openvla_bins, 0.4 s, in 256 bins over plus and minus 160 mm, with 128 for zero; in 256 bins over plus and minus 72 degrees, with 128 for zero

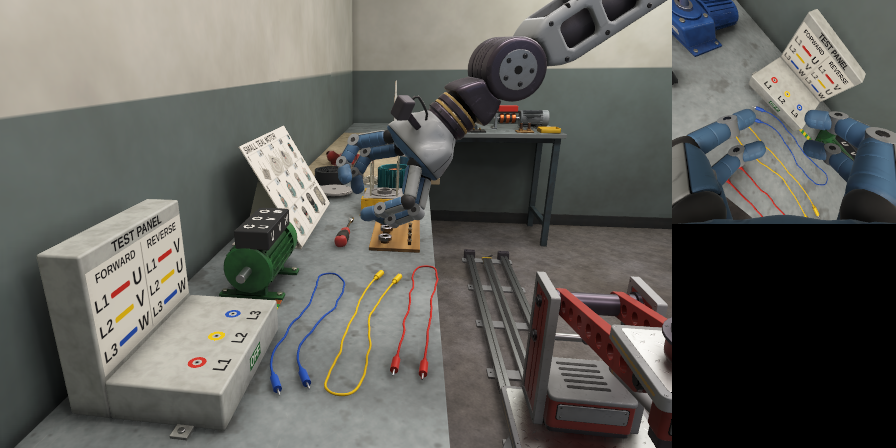R 29 -31 649, -73 65 19, -47 -69 56, 50, tips 18 -37 138, 18 29 131, -18 29 131, -18 -29 131. Base. Camera 458, -1 -95 -32

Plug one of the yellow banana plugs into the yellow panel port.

115 140 216 145 131 109 67 128 134 128 128 121 125 128 121 125 128 135 125 128 128 128
